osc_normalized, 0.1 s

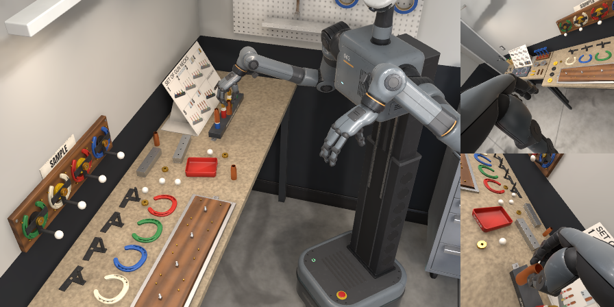R 399 -509 1050, 0 1 -100, 99 -13 0, 14, tips 16 30 123, 25 61 124, 6 60 125, -14 42 57. L 472 381 1430, 0 0 -100, -100 0 0, 96, tips 17 13 122, 29 -106 123, 6 -107 125, -18 -107 121. Base. Camera 1218 1259 2318, -33 -71 -63, -90 44 -3

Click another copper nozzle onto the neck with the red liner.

[-0.030, -0.134, 0.057, -0.005, -0.003, -0.086, 0.99, 0.000, 0.000, 0.000, 0.000, 0.000, 0.000, 0.000, 0.000, 0.000, 0.000, 0.000, 0.000, 0.000, 0.000, 0.000, 0.000, 0.000, 0.000, -1.00, 0.000, 0.000, 0.000, 0.000, 0.000, 0.000, 0.000, 0.000, 0.000, 0.000, 0.000, 0.000, 0.000, 0.000, 0.000]
